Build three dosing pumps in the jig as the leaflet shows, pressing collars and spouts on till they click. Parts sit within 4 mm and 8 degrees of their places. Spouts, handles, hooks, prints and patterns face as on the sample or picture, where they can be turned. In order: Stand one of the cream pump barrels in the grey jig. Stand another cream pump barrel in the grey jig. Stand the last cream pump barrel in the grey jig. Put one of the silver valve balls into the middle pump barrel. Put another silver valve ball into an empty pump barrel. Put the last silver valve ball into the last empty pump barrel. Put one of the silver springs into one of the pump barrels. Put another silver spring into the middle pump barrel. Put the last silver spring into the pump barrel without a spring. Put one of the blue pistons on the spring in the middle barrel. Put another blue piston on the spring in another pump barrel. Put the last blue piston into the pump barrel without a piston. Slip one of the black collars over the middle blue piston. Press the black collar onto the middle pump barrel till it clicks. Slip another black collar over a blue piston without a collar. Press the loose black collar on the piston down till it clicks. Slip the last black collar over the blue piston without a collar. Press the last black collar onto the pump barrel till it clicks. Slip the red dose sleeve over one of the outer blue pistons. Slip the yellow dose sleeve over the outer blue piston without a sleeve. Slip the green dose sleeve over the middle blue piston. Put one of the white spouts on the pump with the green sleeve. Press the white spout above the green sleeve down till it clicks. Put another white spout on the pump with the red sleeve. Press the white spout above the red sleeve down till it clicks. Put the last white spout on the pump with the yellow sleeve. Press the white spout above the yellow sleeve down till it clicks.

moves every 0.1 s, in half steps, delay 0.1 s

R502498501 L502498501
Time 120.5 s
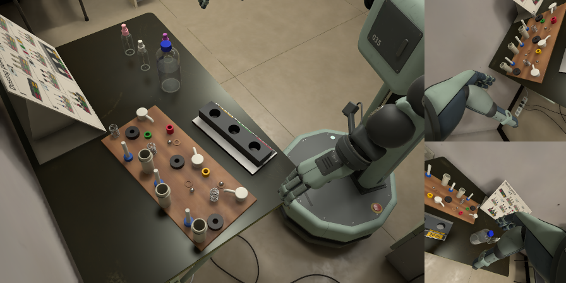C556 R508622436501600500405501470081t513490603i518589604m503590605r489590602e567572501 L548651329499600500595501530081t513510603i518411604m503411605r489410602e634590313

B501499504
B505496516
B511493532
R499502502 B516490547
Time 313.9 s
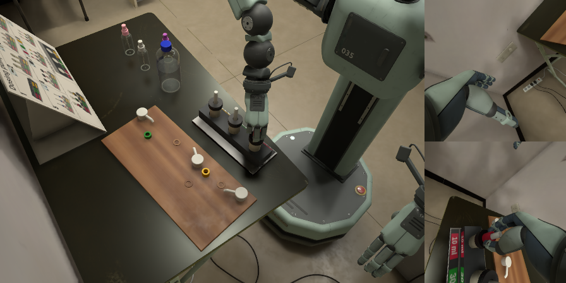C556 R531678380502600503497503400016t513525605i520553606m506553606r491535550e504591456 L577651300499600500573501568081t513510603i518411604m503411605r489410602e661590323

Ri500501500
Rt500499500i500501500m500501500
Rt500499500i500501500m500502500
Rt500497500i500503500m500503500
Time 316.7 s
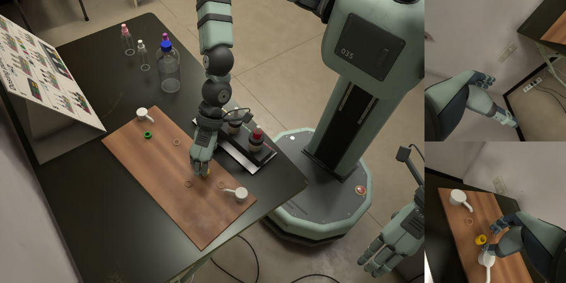C556 R499693363500600502463502407031t513517605i520561605m506562606r491534556e501602443 L577651300499600500573501568081t513510603i518411604m503411605r489410602e661590323

hold
R500516500
R500532500
R500536500498498499500
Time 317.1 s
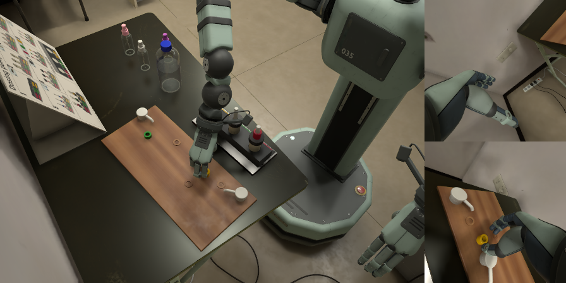C556 R498697363500600502463502407031t513517605i520561605m506562606r491534556e501605442 L577651300499600500573501568081t513510603i518411604m503411605r489410602e661590323

R502528501
R500514503
hold
hold
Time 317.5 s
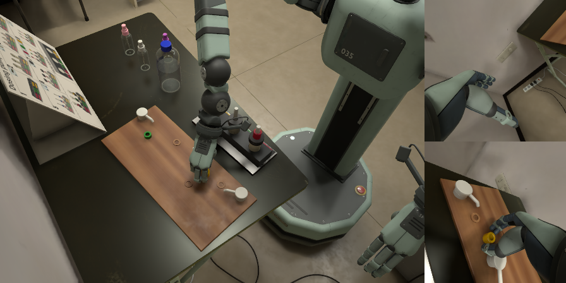C556 R498701363500600501464501407031t513517605i520561605m506562606r491534556e500607441 L577651300499600500573501568081t513510603i518411604m503411605r489410602e661590323

Rt500503500i500498500m500497499
Rt500507500i500495500m500493499
Rt500510500i500491500m500490500
Rt500506500i500495500m500495500
Rt500505500i500494500m499495500
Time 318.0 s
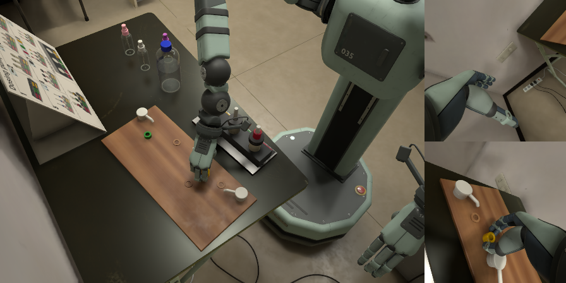C556 R498701363500600501464501407017t513524605i520555605m506554606r491534556e500607441 L577651300499600500573501568081t513510603i518411604m503411605r489410602e661590323

Rt500503499i499499500m499498499
R502496501t500506498i499498499m500497499r500500498
R502482501
R501464506500496500500t500507498i500496499m500496499r500500497
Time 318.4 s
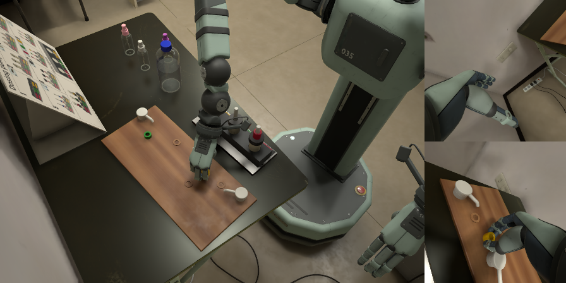C556 R498700363500600501464501407016t513525605i520553606m505553606r491534555e500607441 L577651300499600500573501568081t513510603i518411604m503411605r489410602e661590323

R504444521500492500500
R506432541500488500500r500500498
R507430566500484500500e497466584
R507434585500482500500r500501498e497476604
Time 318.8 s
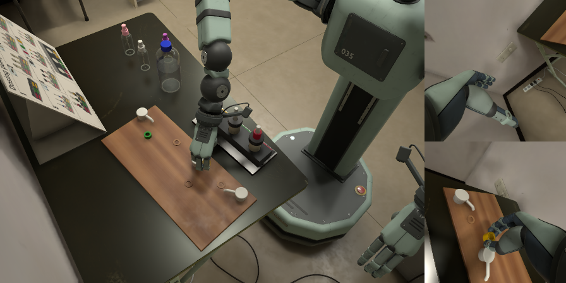C556 R499688369500600501470501405015t512525605i520553605m505553606r491534552e501598454 L577651300499600500573501568081t513510603i518411604m503411605r489410602e661590323

R507438592500482500500
R508440590500484500500
R510438591500484500500
R511440590501482498500
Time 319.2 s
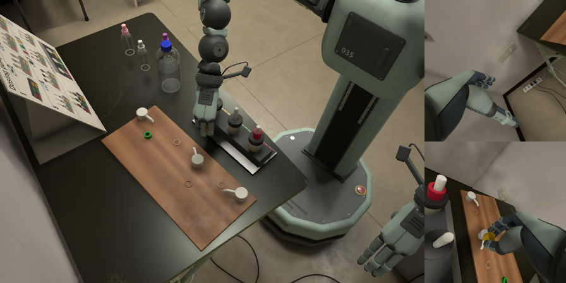C556 R501674388500600501482501402015t512525605i520553605m505553606r491535550e504596479 L577651300499600500573501568081t513510603i518411604m503411605r489410602e661590323

R509444583501482498500
R506454571502486501500
R505480549502488501500
R503504528501492498500
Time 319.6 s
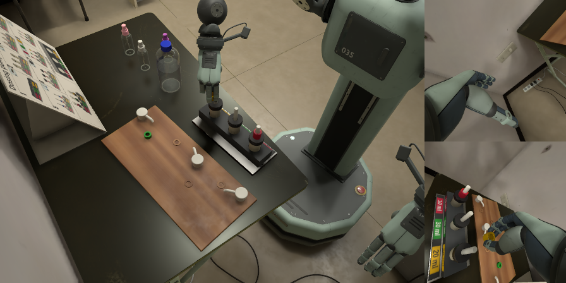C556 R503664404499600500494500400015t512525605i520553605m505553606r491535550e509601496 L577651300499600500573501568081t513510603i518411604m503411605r489410602e661590323

R502510514501496498500
R501504506
hold
hold
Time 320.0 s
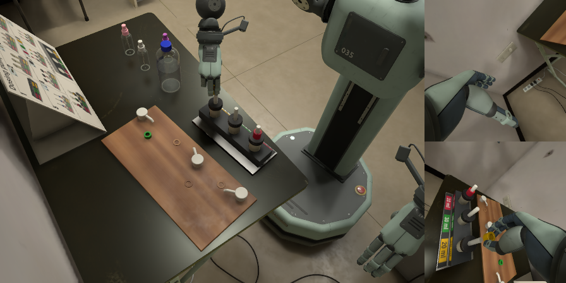C556 R503665406500600501497501400015t512525605i520553605m505553606r491535550e509603498 L577651300499600500573501568081t513510603i518411604m503411605r489410602e661590323

hold
R508502506
R513506513
R511510511
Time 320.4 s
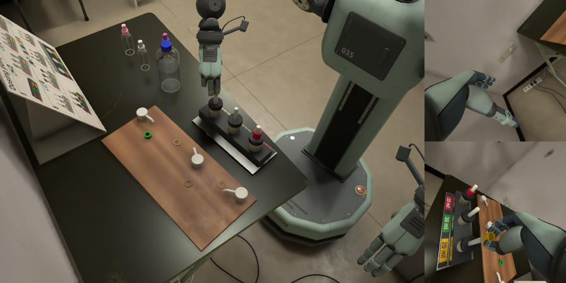C556 R504666407500600501497501400015t512525605i520553605m505553606r491535550e509604499 L577651300499600500573501568081t513510603i518411604m503411605r489410602e661590323

R505512507
R500512503
R502510501
R502506501
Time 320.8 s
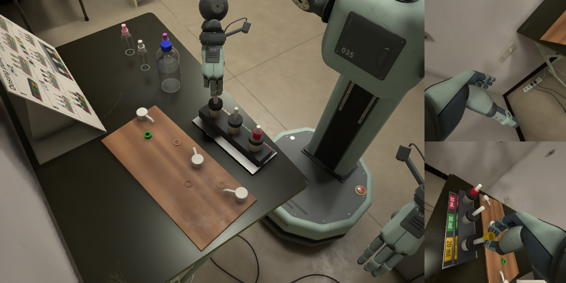C556 R505668408500600501497501400015t512525605i520553605m505553606r491535550e509605500 L577651300499600500573501568081t513510603i518411604m503411605r489410602e661590323

hold
hold
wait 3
R503498500
hold
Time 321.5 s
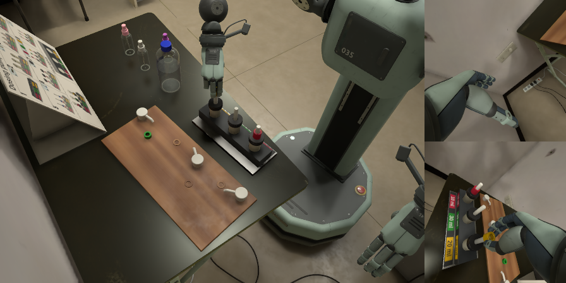C556 R505669408500600501497501400015t512525605i520553605m505553606r491535550e509606499 L577651300499600500573501568081t513510603i518411604m503411605r489410602e661590323

hold
hold
R502512501
R502524501
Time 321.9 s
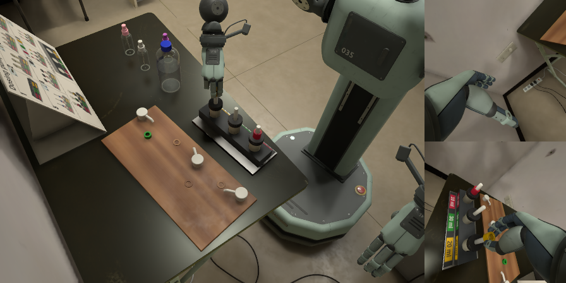C556 R505669408500600501497501400015t512525605i520553605m505553606r491535550e509605499 L577651300499600500573501568081t513510603i518411604m503411605r489410602e661590323

R500534503
R500536503
R500530503
R502520501
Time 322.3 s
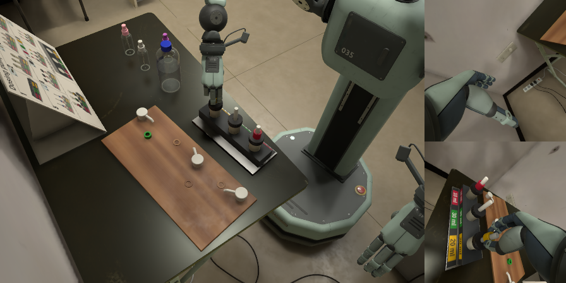C556 R505676408500600501497501400015t512525605i520553605m505553606r491535550e507607499 L577651300499600500573501568081t513510603i518411604m503411605r489410602e661590323

hold
hold
hold
Rt500503499i499498499m500498499
Rt501500500i500499500m500499500
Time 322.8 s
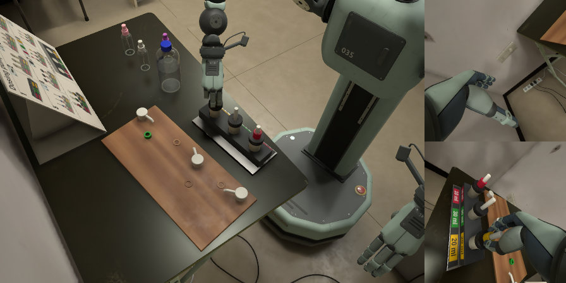C556 R505678408500600501497501400015t512525605i520553605m505553606r491535550e507608498 L577651300499600500573501568081t513510603i518411604m503411605r489410602e661590323

R502500501t500499500i500501500m500501500
hold
Ri500502500m500502500
Rt500499500i500502500m500502500
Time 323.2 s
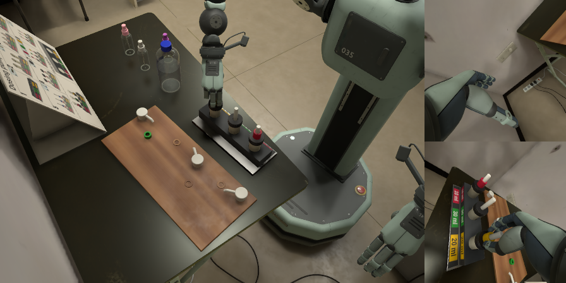C556 R505678408500600501497501400018t512523605i520554605m505554606r491535550e507608498 L577651300499600500573501568081t513510603i518411604m503411605r489410602e661590323

Rt500495500i500505500m500505500
Rt500493500i500507500m500507500r500499502
Rt500495500r500499504
R502498501
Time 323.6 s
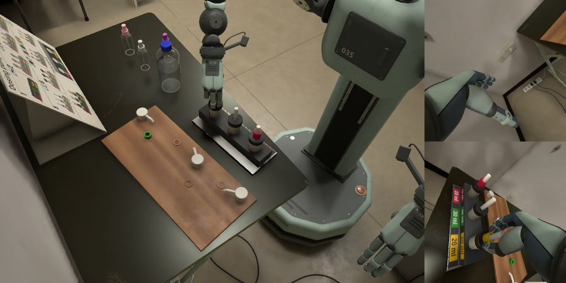C556 R505679408500600501497501400028t512519605i520560605m505560606r491534551e507608498 L577651300499600500573501568081t513510603i518411604m503411605r489410602e661590323

Rr500500503
Ri499500500
R502490501m500499499
R502474501
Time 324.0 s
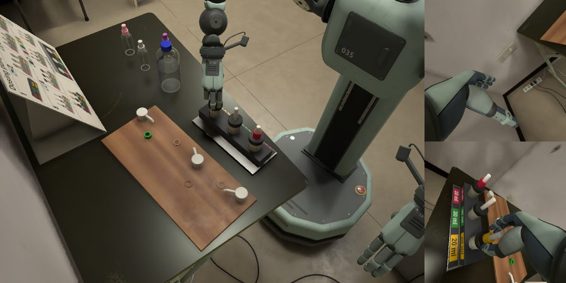C556 R505678408500600501497501400032t512517605i520562606m505562606r491534555e507608498 L577651300499600500573501568081t513510603i518411604m503411605r489410602e661590323

R500458500500498500500
R496446499
R475460493500494500500
R444496484500490500500
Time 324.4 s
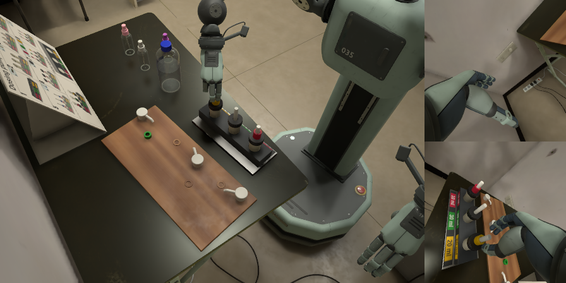C556 R502669407500600501499501400031t512517605i520561605m505561605r491534555e508605499 L577651300499600500573501568081t513510603i518411604m503411605r489410602e661590323

R417526476501488498500
R407536473500488500500e476492440
R405536472500488500500e473500433
R407536473499488502500
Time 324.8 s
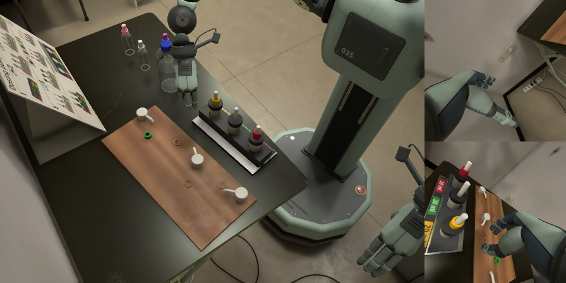C556 R483676402501600501508501400031t512517605i520561605m505561605r491534555e503603487 L577651300499600500573501568081t513510603i518411604m503411605r489410602e661590323

R407534473500488503500
R405534472500488503500
R413540472500488500500
R426550478500490500500
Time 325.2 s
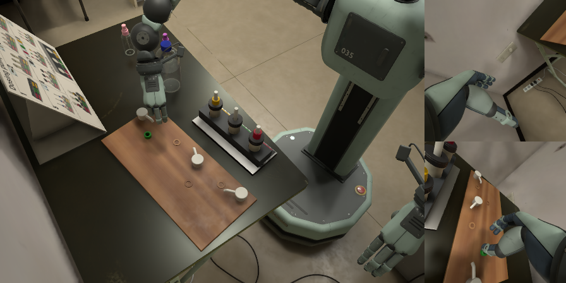C556 R464684396501600502518502402031t512517605i520561605m505561605r491534555e498606469 L577651300499600500573501568081t513510603i518411604m503411605r489410602e661590323

R449552488500492503500
R474542495500494503500
R493526499499496502500
R499510502
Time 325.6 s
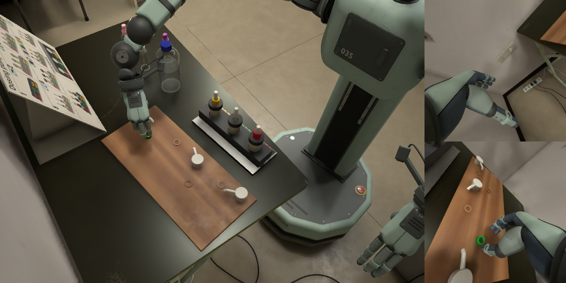C556 R456693394500600502523502403031t512517605i520561605m505561605r491534555e496613461 L577651300499600500573501568081t513510603i518411604m503411605r489410602e661590323

hold
R502498501
hold
R502508501
R503524500499500502500
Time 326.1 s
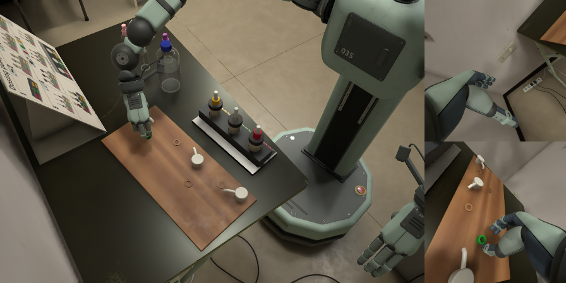C556 R456694394500600502523502403031t512517605i520561605m505561605r491534555e496613461 L577651300499600500573501568081t513510603i518411604m503411605r489410602e661590323

R503532500
R502530501
R502522501
hold
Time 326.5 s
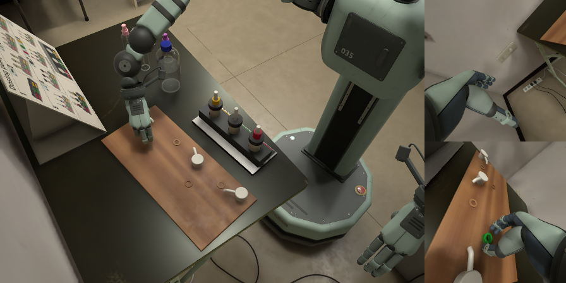C556 R456700394499600501523502403031t512517605i520561605m505561605r491534555e495617460 L577651300499600500573501568081t513510603i518411604m503411605r489410602e661590323

hold
hold
Rt500504500i500496500m500497500
Rt500508500i500493500m500494500
Rt500511500i500490500m500491500
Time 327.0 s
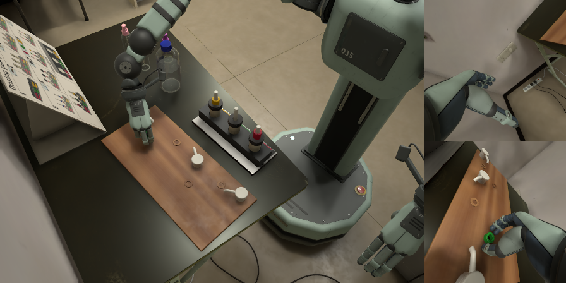C556 R456701394499600501523501403028t512519605i520559606m505559605r491534555e495617459 L577651300499600500573501568081t513510603i518411604m503411605r489410602e661590323

Rt500505500i500494500m500495500
Rt500505500i500495500m500495500
Rt501504499i500498499m500499500
Rt501507498i500497499m500499499r500500498
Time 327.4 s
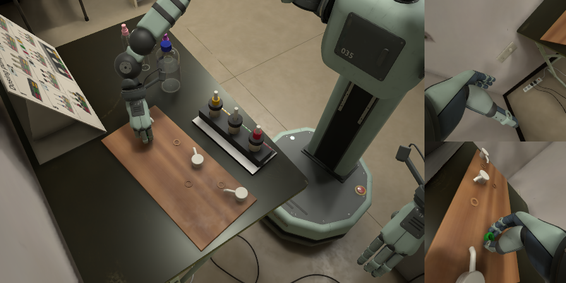C556 R456701394499600501523501403016t512524605i520553606m505553606r491534555e495617459 L577651300499600500573501568081t513510603i518411604m503411605r489410602e661590323

hold
R504490501m500498499r500500497
R509476502500502500500
R527462501500504500500
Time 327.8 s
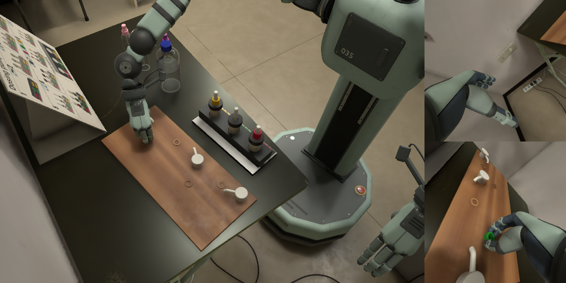C556 R457700394499600501523501403015t513526605i520553606m505554605r491534553e495616460 L577651300499600500573501568081t513510603i518411604m503411605r489410602e661590323

R558454500500506500500t500505499r500501498
R581448500500510500500e511460557
R591444500500510500500
R594442500500510500500
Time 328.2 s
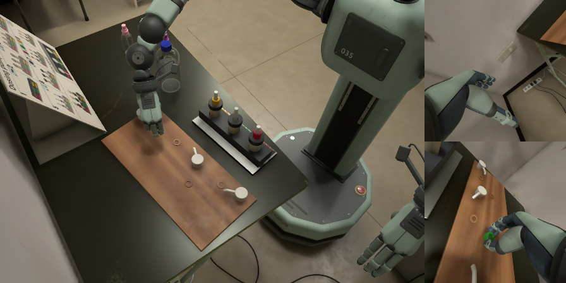C556 R469690394499600501517501402015t512525605i520553606m505554605r491535550e498607471 L577651300499600500573501568081t513510603i518411604m503411605r489410602e661590323

R592444499500510500500
R592446499500510500500
R594444500500510500500
R594444500500510500500
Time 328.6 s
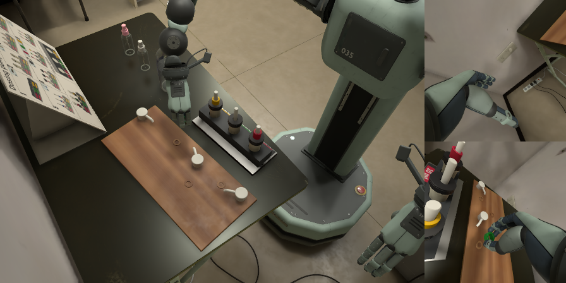C556 R489678393499600501510501400015t512525605i520553606m505554605r491535550e502601480 L577651300499600500573501568081t513510603i518411604m503411605r489410602e661590323

R594444500498510499500
R591448500498510499500
R586450501501510498500
R568468500501510498500
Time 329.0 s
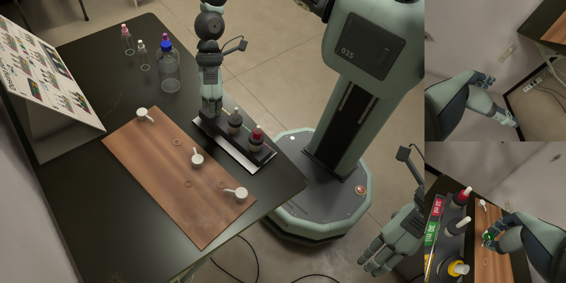C556 R508667392499600501502501400015t512525605i520553606m505554605r491535550e506594482 L577651300499600500573501568081t513510603i518411604m503411605r489410602e661590323

R544496499500506500500e503490487
R520510500500504500500e496504489
hold
R503502502
